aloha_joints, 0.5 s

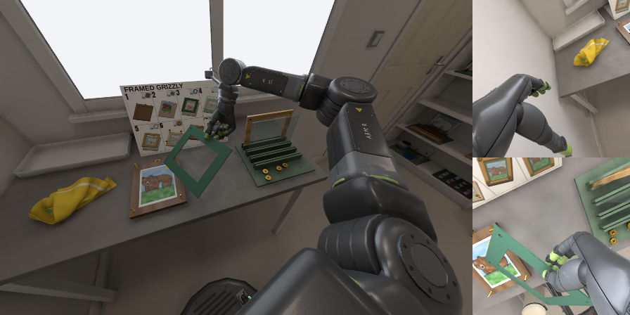R joints 112 54 -103 84 -64 86 -72, 512 -247 190, -15 80 -58, 11 -57 -81, 0, tips 15 39 124, 22 52 125, 5 50 125, -10 43 56, -22 42 50. L joints 59 120 -19 124 114 -74 21, 298 407 348, 0 0 -100, -100 0 0, 96, tips 15 12 123, 21 -106 124, 4 -106 125, -13 -107 122, -28 -104 102. Torso joints 230. Base. Head -36 40. Camera 109 -49 540, 55 -45 -71, -59 -81 6
[1.024, 2.093, -0.332, 2.161, 1.991, -1.290, 0.370, 1.00, 0.015, 0.012, 0.123, 0.021, -0.106, 0.124, 0.004, -0.106, 0.125, -0.013, -0.107, 0.122, -0.028, -0.104, 0.102, 1.947, 0.937, -1.792, 1.460, -1.121, 1.496, -1.263, 0.00, 0.015, 0.039, 0.124, 0.022, 0.052, 0.125, 0.005, 0.050, 0.125, -0.010, 0.043, 0.056, -0.022, 0.042, 0.050, 0.230, 0.000, 0.000, 0.000, -0.630, 0.707]

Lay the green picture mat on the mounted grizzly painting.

[1.024, 2.093, -0.332, 2.161, 1.991, -1.290, 0.370, 1.00, 0.015, 0.012, 0.123, 0.021, -0.106, 0.124, 0.004, -0.106, 0.125, -0.013, -0.107, 0.122, -0.028, -0.104, 0.102, 1.776, 0.957, -1.741, 1.556, -1.019, 1.150, -1.032, 0.00, 0.017, 0.067, 0.111, 0.020, 0.040, 0.119, 0.005, 0.036, 0.116, -0.010, 0.044, 0.055, -0.021, 0.042, 0.050, 0.230, 0.000, 0.000, 0.000, -0.630, 0.707]
